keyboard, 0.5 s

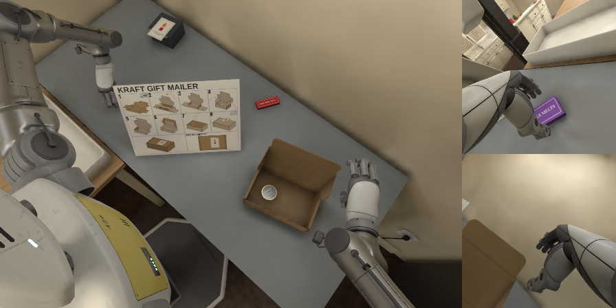R 297 704 193, 16 82 55, 22 -57 79, 69, tips 12 8 134, 25 93 136, 6 94 135, -11 94 131. L -509 980 635, 0 100 -1, -9 1 100, 73, tips 11 -7 134, 25 -95 136, 6 -95 136, -11 -96 131. Base. Camera 1026, -1 93 35, 100 2 0

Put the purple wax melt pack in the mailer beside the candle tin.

R> x1 L> f27
